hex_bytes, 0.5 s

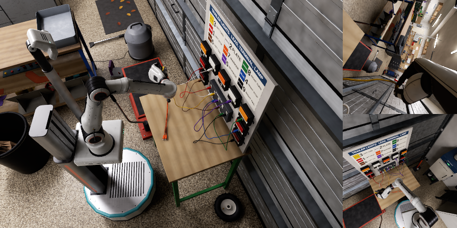R -126 1248 1139, 31 36 88, -95 0 33, 0, tips 21 53 176, 24 81 179, 9 63 90, -15 60 80, -31 60 72. Base. Camera 1564, -5 85 53, 100 5 0

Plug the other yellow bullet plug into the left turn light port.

60E67B8A8C4785799BFF9800800800800800800800800800800800800800800800800800800
